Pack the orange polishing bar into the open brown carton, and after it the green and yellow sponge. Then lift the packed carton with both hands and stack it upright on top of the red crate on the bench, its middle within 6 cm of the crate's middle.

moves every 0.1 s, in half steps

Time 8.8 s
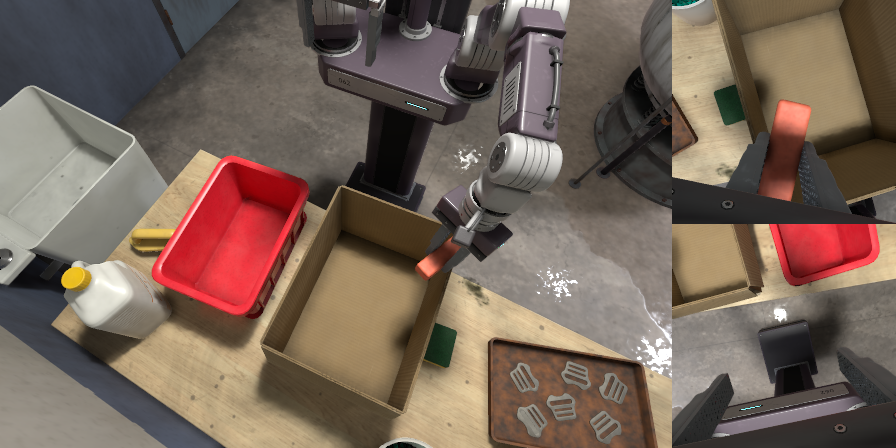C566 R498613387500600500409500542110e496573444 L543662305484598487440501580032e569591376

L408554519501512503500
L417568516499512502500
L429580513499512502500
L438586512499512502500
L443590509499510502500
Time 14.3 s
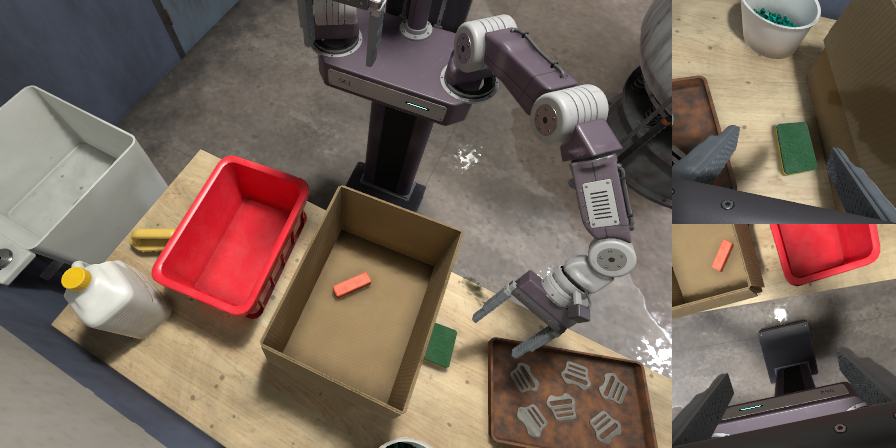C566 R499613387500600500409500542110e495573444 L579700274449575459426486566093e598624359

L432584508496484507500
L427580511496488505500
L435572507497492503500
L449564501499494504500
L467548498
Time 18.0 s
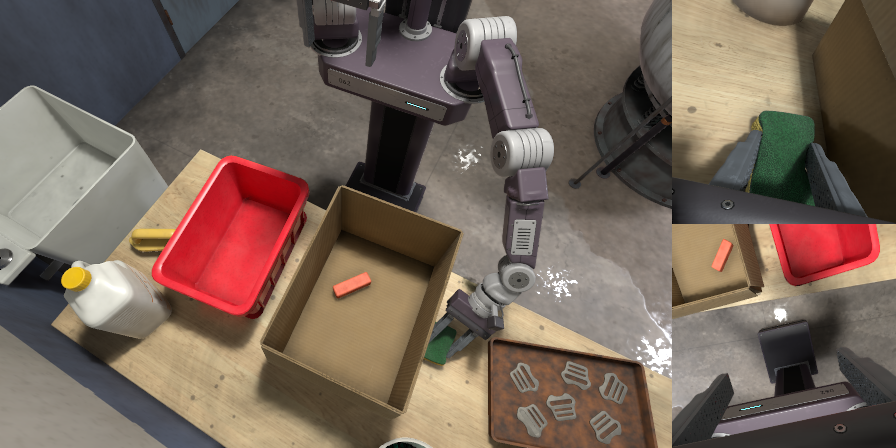C566 R498613387500600500409500542110e496573444 L559734272450571451420484557048e587645355

hold
hold
L499484502
L502468501
L506446500
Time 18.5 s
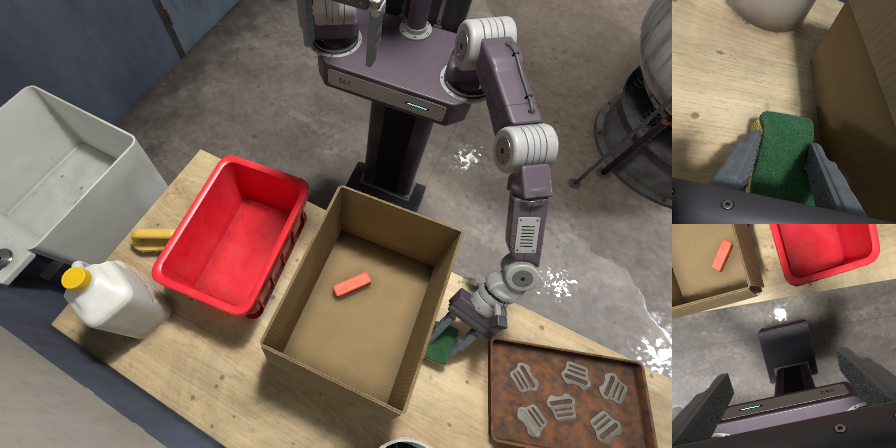C566 R498613387500600500409500542110e496573444 L559729272450571451420484557048e587642355

L509426497500502500500
L513408492
L516396488500502500500
L517390486498504499500
L514388488
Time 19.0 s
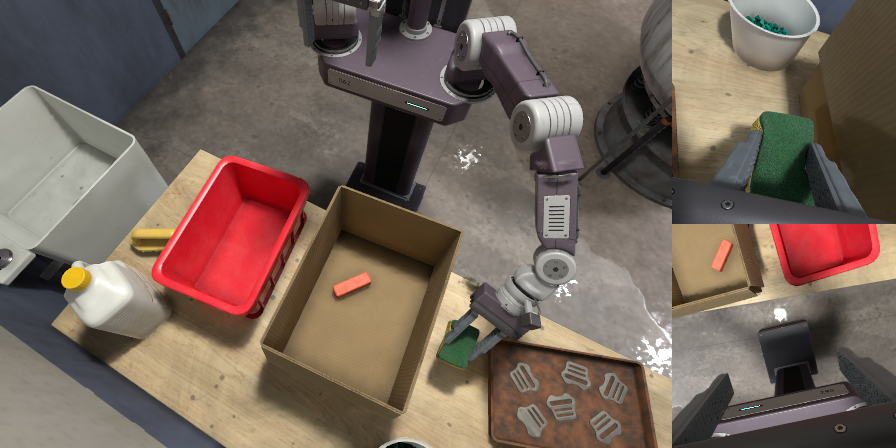C566 R498613387500600500409500542110e496573444 L563704268450571451421484559048e589626357

L509388490
L503388490500504500500
L493388496499504497500
L484390499499504497500
L469392505
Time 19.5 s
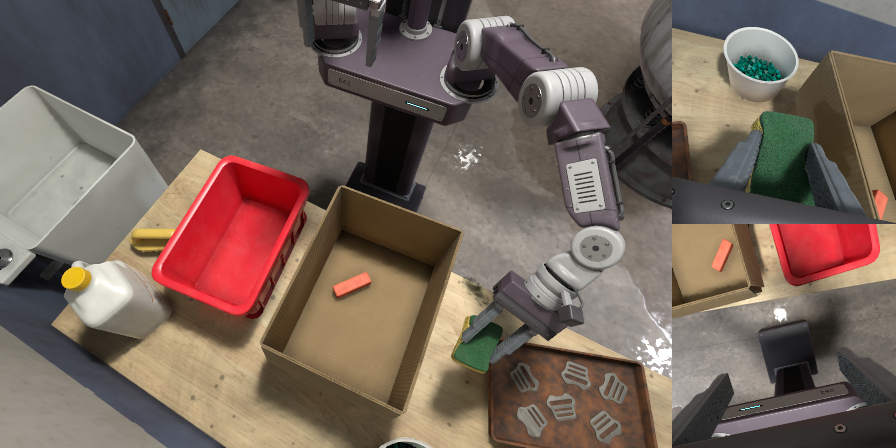C566 R498613387500600500409500542110e496573444 L562675266449572452422486561048e589614361

L455398511499504497500
L438410518499506497500
L421426525499506497500
L409448530499506496500
L401470534499506496500
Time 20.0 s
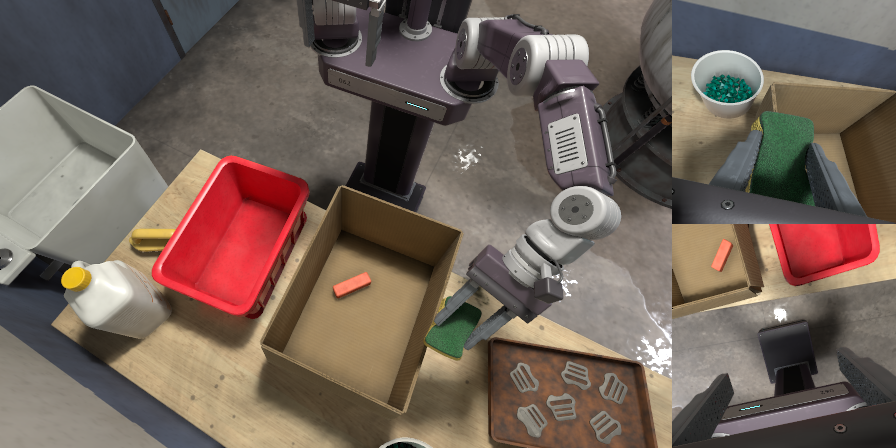C566 R498613387500600500409500542110e496573444 L543656271450573454425489565048e580603366

L398498537499506496500
L400522538497506495500
L408546534497506495500
L419564529499508496500
L433582525499508496500
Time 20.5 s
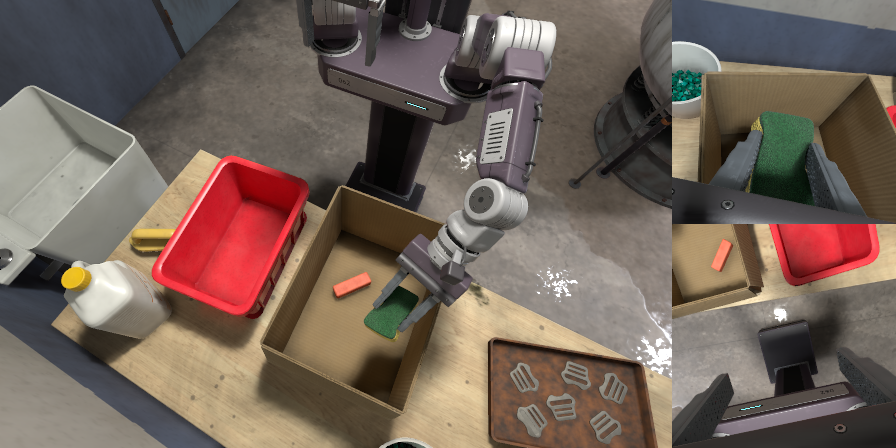C566 R498613387500600500409500542110e496573444 L519667279451575456428493569048e567599370

L443590520497506495500
L453596517497506495500
L460600515499506497500
L467604513499504497500
L472604510499504497500
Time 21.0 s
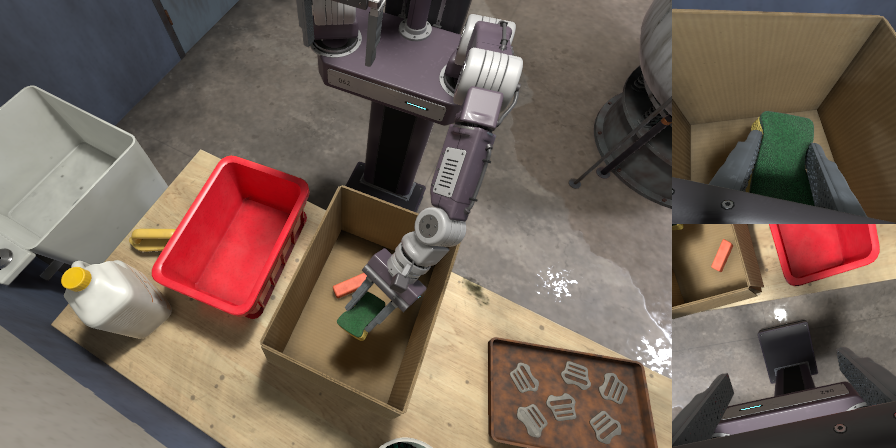C566 R498613387500600500409500542110e496573444 L507694283451576457431497573048e559610365

L477604507499504497500
L479606508497506497500
L482606505497504497500
L486602504499502497500
L491588503498502499500
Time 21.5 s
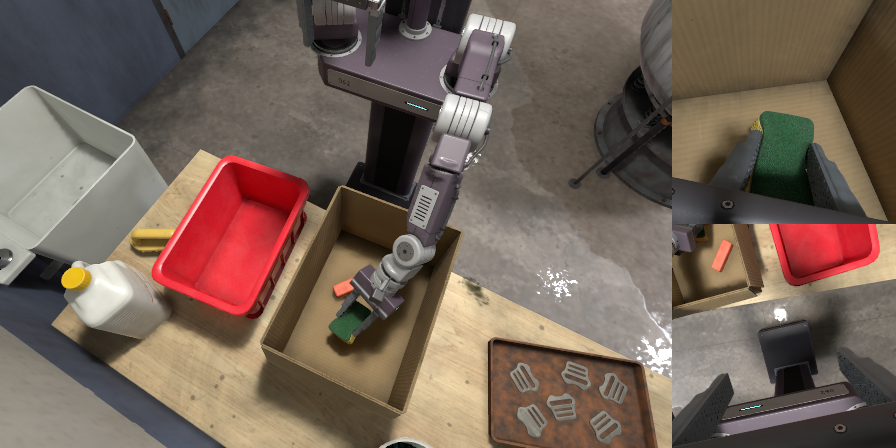C566 R498613387500600500409500542110e496573444 L502723284452577459434499575048e554630360

L495570503
L497550501
L499530502500500500536
L499512502
hold
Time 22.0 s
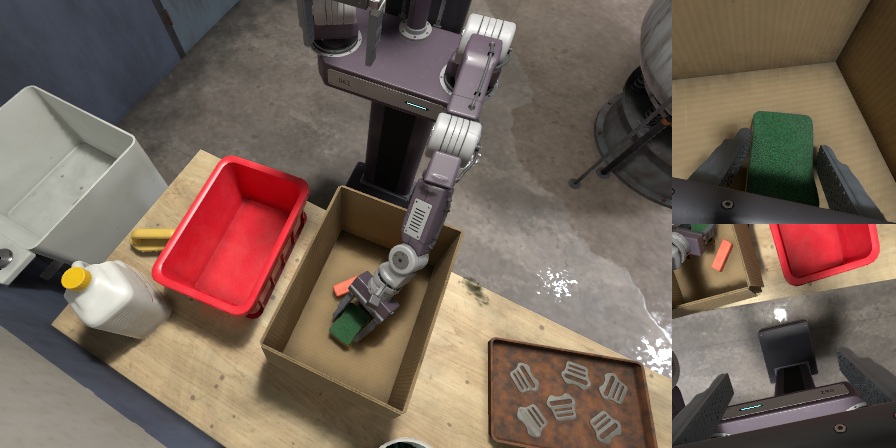C566 R498613387500600500409500542110e496573444 L502733284452577459434500575083e553641360

L499500502
hold
hold
hold
R498506493497500501500 L501486503
R495516482495500503489 L501472503
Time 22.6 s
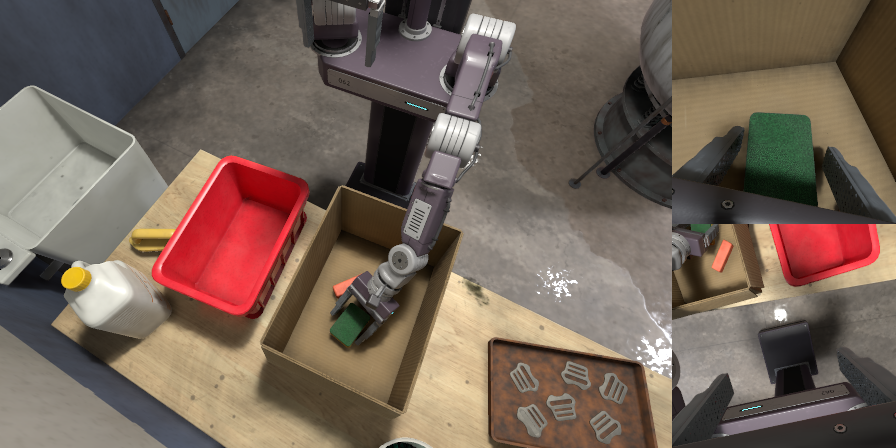C566 R498613386500600500409500542110e496573444 L502733284452577459434500575084e553641360

R491530463490500505500 L505452504
R485542447485500508478 L509432505500498500500
R480554431481498509500 L517414505501496498500
R480560418476498509489 L525402508503492499500
R477564413476500511500 L534398511503490497500
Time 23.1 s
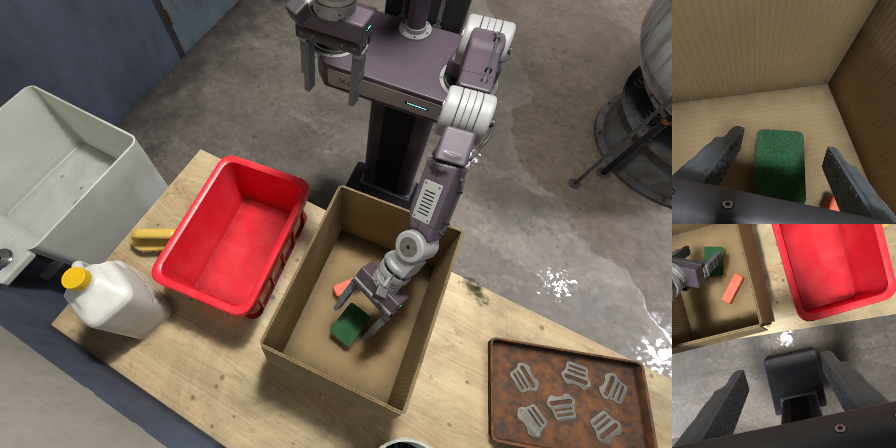C566 R494626370494599486409500541077e496574441 L505714284454577457432500573084e555623362

R477566413476500511489 L542400513503488497500
R477566413474498511500 L548402513505486497500
R477564413474498511494 L552404514506484495490
R477564413476500509500 L555406517506482495500
R478564411476500509500 L559410519506480495486
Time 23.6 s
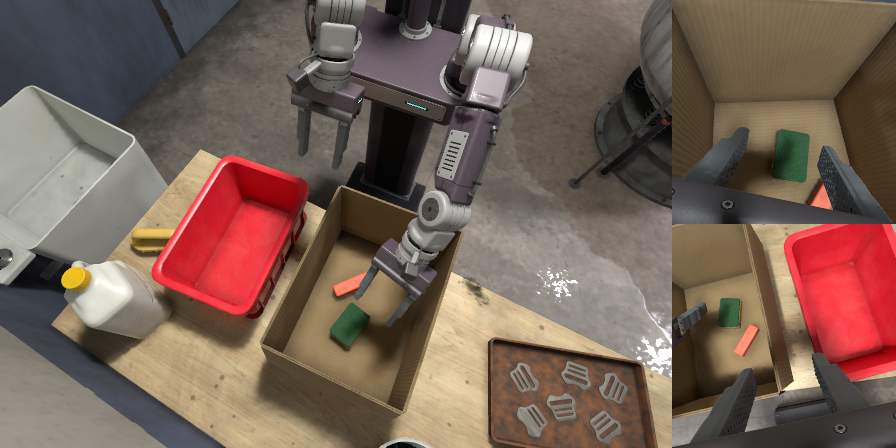C566 R488644346485593467409500541060e496577433 L518688287462580454423499564074e561600371

R480566412476498509500 L569414515506478495500
R479566414476498509500 L577422516506478495495
R478566417478498510500 L588436513506478495500
R481568421478500510500 L595454511506478495500
R484564432481500507500 L590480507506480495500
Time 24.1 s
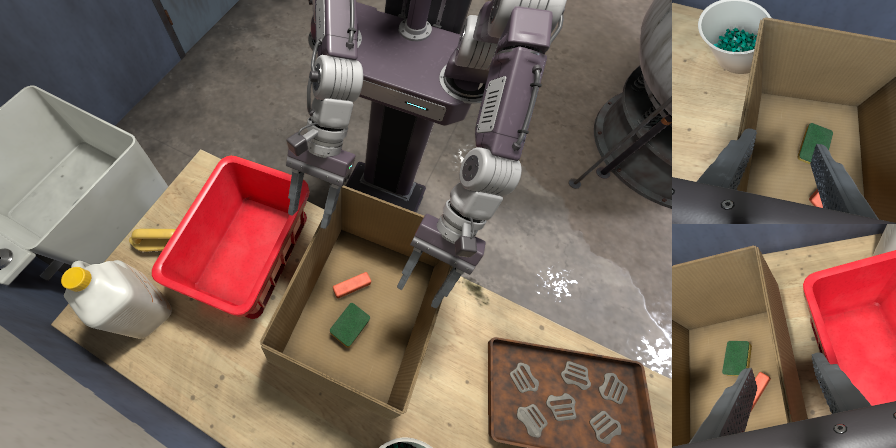C566 R483660326478585452408499540060e496587419 L536671290472583452413499549060e569587381

R487558448486498506500 L574502505506484495500
R491544468491498503500 L547516504503490497500
R496530486494500500500 L522520505501494498500
R496514499 L507514504
hold
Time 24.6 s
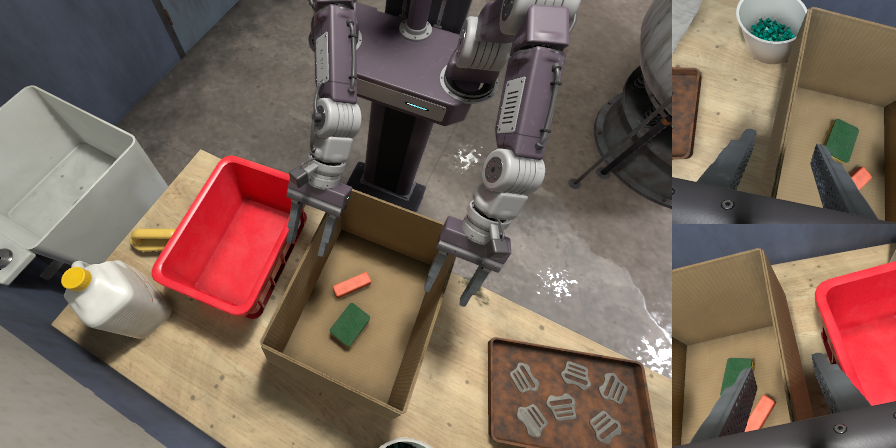C566 R481673315476580445408500540060e496594412 L549673290479585451408500540060e572586381

hold
hold
hold
R499498502
hold
R498496506
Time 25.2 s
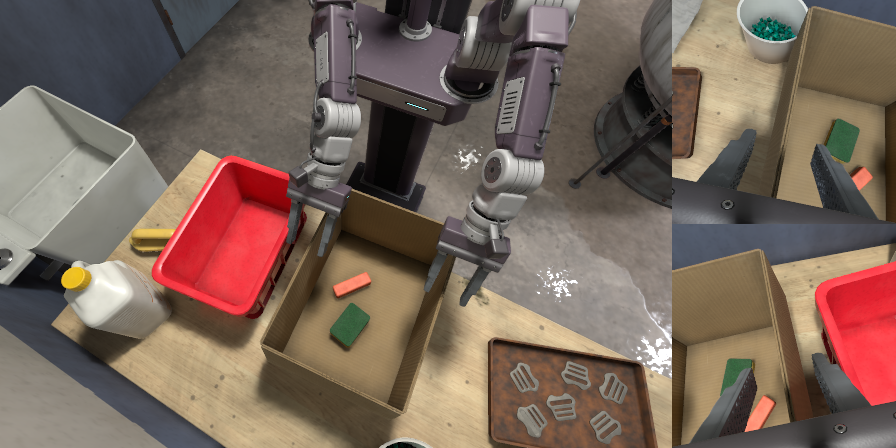C566 R481673315476580444408500540060e496594412 L549673290479585451408500540060e572586381

hold
hold
hold
R498504499499500502500 L499504502
R497512497 L497512501
R494524494497500501500 L497524501
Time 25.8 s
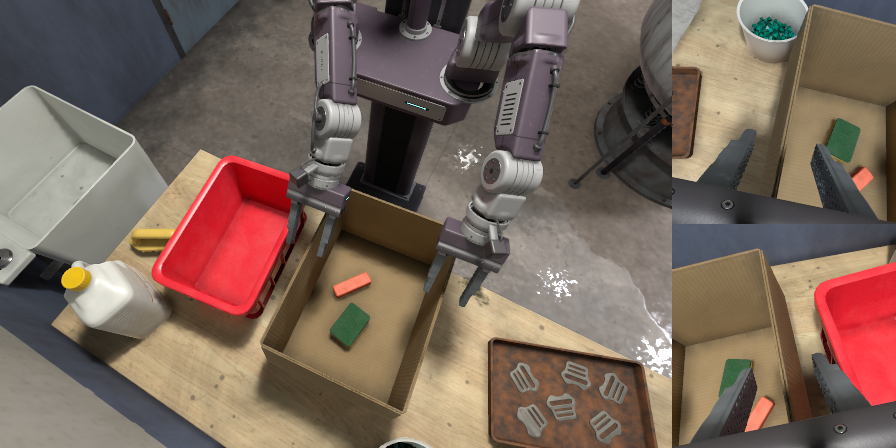C566 R480674315475579444408500540060e496594412 L549674290479585451408500540060e572587380

R491534489 L498534499
R491540489 L497540497
R493538489498500499500 L497538495500500500500
R495528494 L497530497
R496518499 L498518499500500500500
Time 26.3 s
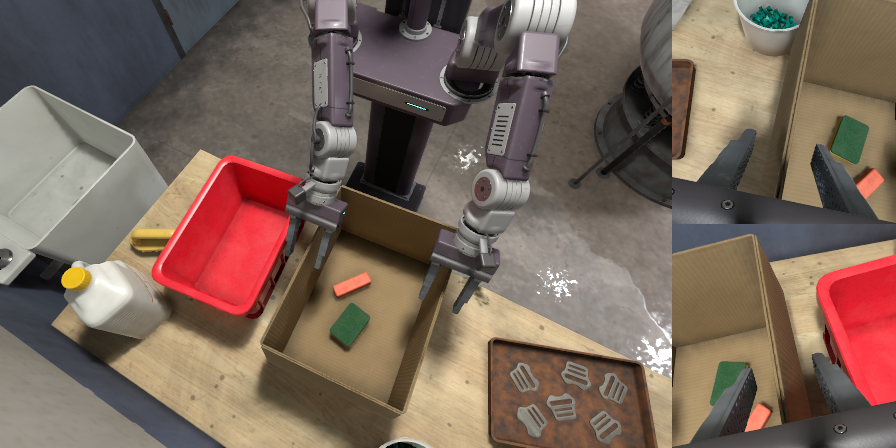C566 R478683312475579443408500540060e495600407 L549684289479585452408500540060e571591375

hold
R499500504
hold
R501498503500500500460 L499498504500500500460
R499498502500500500460 L499498502500500500460
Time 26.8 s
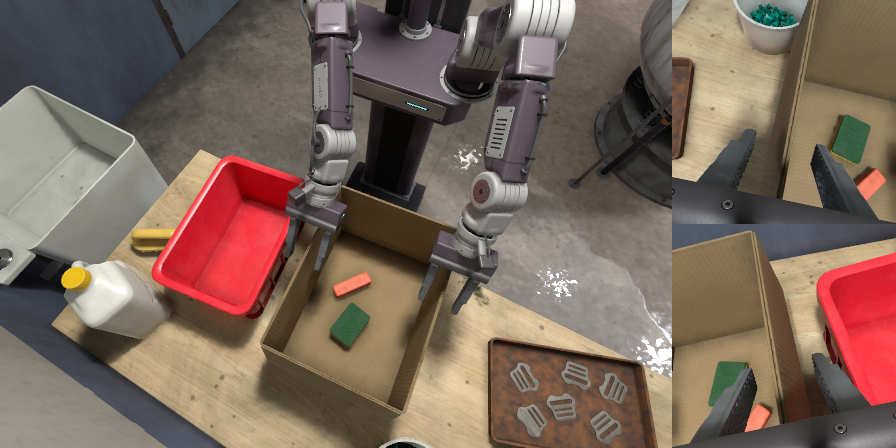C566 R478685311475579443408500540051e495601407 L549685289479585452408500540060e571592375

R499498502500500500460 L499498502500500500460
R499498504500500500486 L499498504500500500477
hold
R499498504498500499500
hold
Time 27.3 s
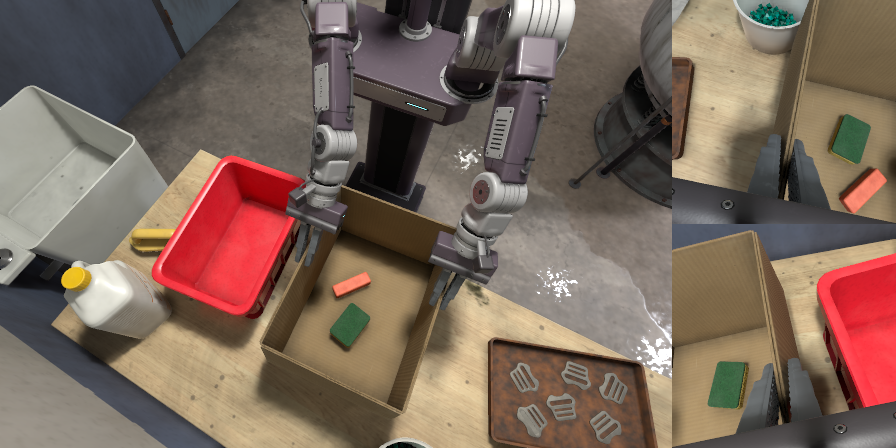C566 R478685311475579443408499540012e495601406 L549685289479585452408500540011e571592375

hold
L499496504500500500496
R499490504 L499488502
R499480502 L499478502
R499462502 L499462502
